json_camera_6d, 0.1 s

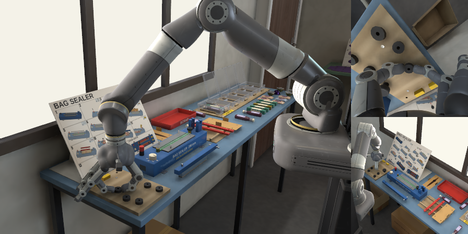R -187 240 1063, -3 94 34, -98 4 -20, 17, tips 0 -23 156, 30 120 161, 0 18 158, -30 119 162. Base. Camera 595, 3 -94 -34
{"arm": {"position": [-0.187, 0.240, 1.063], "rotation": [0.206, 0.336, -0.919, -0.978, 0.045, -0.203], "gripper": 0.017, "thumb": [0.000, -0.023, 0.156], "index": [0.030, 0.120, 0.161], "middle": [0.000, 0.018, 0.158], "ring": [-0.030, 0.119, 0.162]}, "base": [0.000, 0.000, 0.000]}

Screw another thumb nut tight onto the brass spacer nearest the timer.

{"arm": {"position": [-0.187, 0.240, 1.063], "rotation": [0.206, 0.337, -0.919, -0.978, 0.045, -0.203], "gripper": 0.002, "thumb": [0.000, -0.010, 0.150], "index": [0.030, 0.112, 0.167], "middle": [0.000, -0.001, 0.149], "ring": [-0.030, 0.111, 0.168]}, "base": [0.000, 0.000, 0.000]}
